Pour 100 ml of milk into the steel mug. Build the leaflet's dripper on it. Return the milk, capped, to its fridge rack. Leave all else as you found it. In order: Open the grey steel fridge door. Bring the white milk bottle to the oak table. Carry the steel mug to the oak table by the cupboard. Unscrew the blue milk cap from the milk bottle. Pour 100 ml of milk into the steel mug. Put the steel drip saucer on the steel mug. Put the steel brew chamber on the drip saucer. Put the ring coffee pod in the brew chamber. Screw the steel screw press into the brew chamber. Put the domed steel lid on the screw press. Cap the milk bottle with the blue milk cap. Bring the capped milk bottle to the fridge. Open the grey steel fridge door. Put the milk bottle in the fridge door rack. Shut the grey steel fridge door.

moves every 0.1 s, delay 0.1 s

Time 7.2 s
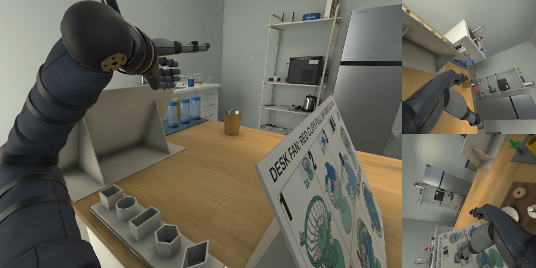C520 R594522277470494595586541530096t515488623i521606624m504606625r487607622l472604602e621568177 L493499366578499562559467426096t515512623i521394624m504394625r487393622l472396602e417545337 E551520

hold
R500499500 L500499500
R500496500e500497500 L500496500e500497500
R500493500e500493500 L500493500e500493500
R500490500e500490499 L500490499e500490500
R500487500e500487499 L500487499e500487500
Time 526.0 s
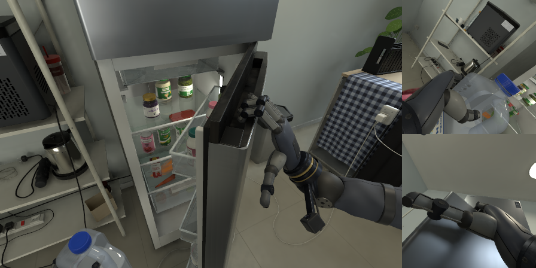C537 R521558330407501538499400499066t622501532i524580604m505584611r487579606l466599605e631568270 L428635304524518595597500475061t514495624i520418625m503418625r487417621l472418609e402609187 E500537

R546503490499492502500l505497501
R546503491499492502500l504495502
R547503493499493501500
R547503495499493501500l501494503
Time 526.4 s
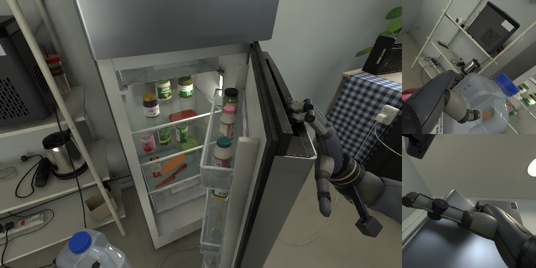C537 R540558326404500527500400500066t622501532i524580604m505584611r487579606l470598605e636563257 L428635304524518595597500475061t514495624i520418625m503418625r487417621l472418609e402609186 E500537

R547503497499493501500l499495502
R547503499500492501500l497495502
R546504500499493501500l497497502
R543505502499494502500l497501500
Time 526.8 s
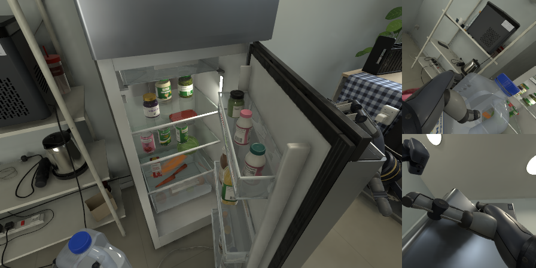C537 R560558326401501517499400499066t622501532i524580604m505584611r487579606l467598606e638562252 L428635304524518595597500475061t514495624i520418625m503418625r487417621l472418609e402609187 E500537

R539504503499494502500l499504498
R534503504499494501500l503504498
R529502504499495501500l506503498e499498507
R523501504499496501500l506499500
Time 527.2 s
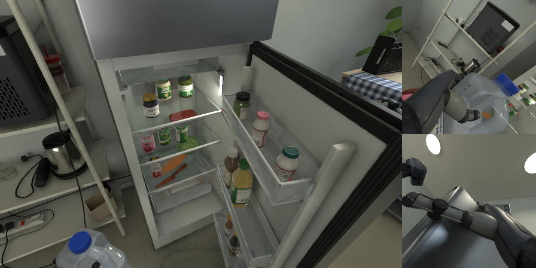C537 R575559327400500509500400500066t622501532i524580604m505584611r487579606l466604603e637562254 L428635303524518595597500475061t514495624i520418625m503418625r487417621l472418609e402609186 E500537

R518501503499497501500l504495502
R514502502l503493504
R511503501500499500500l502492504 Lt507451489r500507500l501503500
R507503500500499501500l501493503
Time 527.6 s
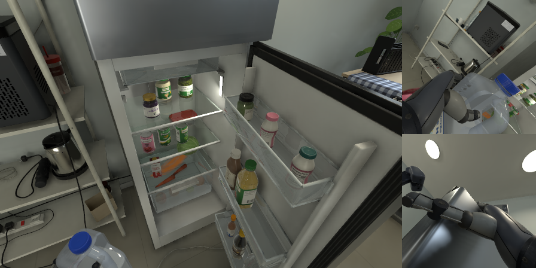C537 R582559329400500505500400500066t622501532i523580604m505584611r487579606l470600604e637562256 L428635304524518595597500475061t514495624i520418625m503418625r487417621l472418609e402609186 E500537

R503502499499499501500l499493503
Rl497495503
Rl496497501 Ll500504501
R500503499l497499501 L504498501500501499500
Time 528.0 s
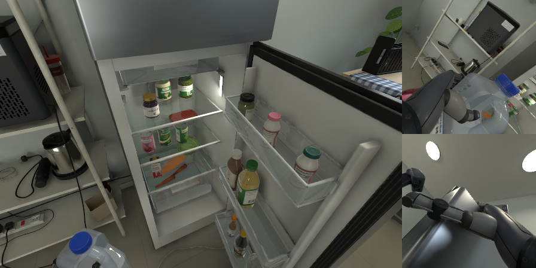C537 R583558329400500504500400500066t622501532i523580604m505584611r487579606l467599605e637562257 L428635304524518595597500475061t513495624i520419625m503418625r486417622l473418609e402609187 E500537

Rl499500500 L521496508499507499500
Rl502502499 L539495515499513499500
Rl504502499 L548493519499516499500t510450489l500503500
Rl505501499 L549494519499516499500
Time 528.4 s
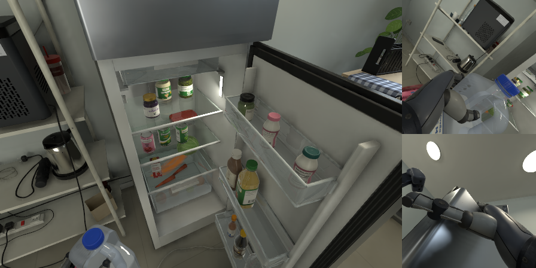C537 R583559329400500504500400499066t622501532i523580604m505584611r487579606l467601604e637562257 L439634308536518592593499464061t514495624i520419625m503418625r486417622l472418609e403614192 E500537

L548494519499516499500
Rl502497501 L548495518499517499500
Rl501496502 L549494519499517499500t508451488l500504501
Rl499497502 L549494519498517499500
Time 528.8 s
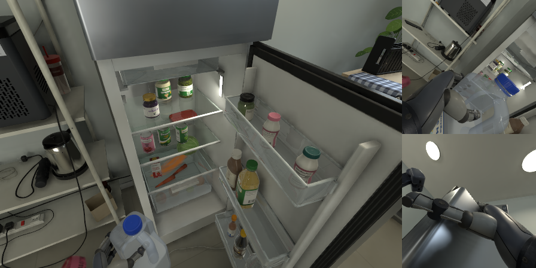C537 R583559329400500504500400500066t622501532i523580604m505584611r487579606l470601604e637562257 L461633316557519580582499442061t514494624i520418625m503418625r486417622l472418609e405623204 E500537

Rl497498501 L549494519498517499500
Rl496498501 L549494519499517499500l500502500
Rl496497501 L549494519499517499500
L549494520498517499500
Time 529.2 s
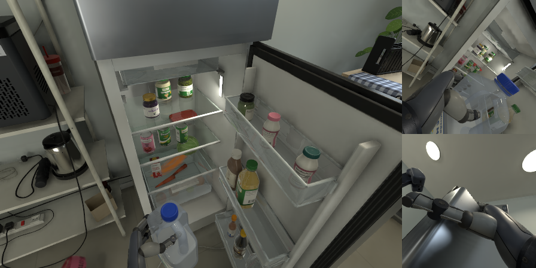C537 R583559329400500504500400500066t622501532i523580604m505584611r487579606l466601604e637562257 L482631324574519564566498425061t515494624i520418625m503418625r486417622l472418609e407630222 E500537

Rl500497502 L550494520498517499500
Rl504495503 L550494520498517500500
Rl507495502 L549495520498517500500
Rl506494503 L549494520498516499500
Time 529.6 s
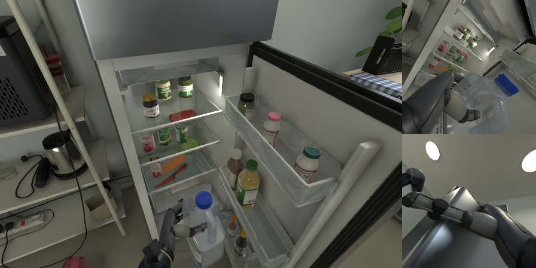C537 R583559329400500504500400500066t622501532i523580604m505584611r487579606l466600604e637562257 L504630332588520544545497411061t514494624i520418625m503418625r486417622l472418609e410632245 E500537

L548495519498513499500e521499549
Rl502498501 L547495516499509500500
Rl502499500 L546497514499505500500
Rl502499500 L545497513
